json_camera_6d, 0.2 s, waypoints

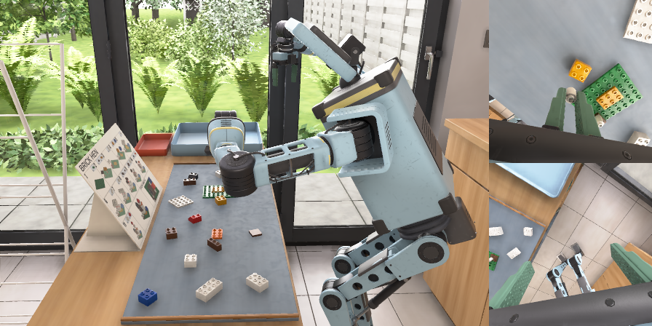R 170 -346 1805, 0 93 36, 70 -26 66, 110. L -59 57 1469, 1 93 37, -63 -28 72, 14. Base. Camera 1446, 0 -93 -36
{"right": {"position": [0.170, -0.346, 1.805], "rotation": [-0.709, -0.254, 0.658, 0.705, -0.259, 0.660], "gripper": 0.110}, "left": {"position": [-0.059, 0.057, 1.469], "rotation": [-0.776, 0.238, -0.584, -0.630, -0.280, 0.724], "gripper": 0.014}, "base": [0.000, 0.000, 0.000]}

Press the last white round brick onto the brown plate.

{"right": {"position": [0.170, -0.345, 1.805], "rotation": [-0.709, -0.253, 0.658, 0.705, -0.259, 0.660], "gripper": 0.110}, "left": {"position": [-0.050, 0.042, 1.519], "rotation": [-0.730, 0.257, -0.633, -0.683, -0.264, 0.681], "gripper": 0.007}, "base": [0.000, 0.000, 0.000]}
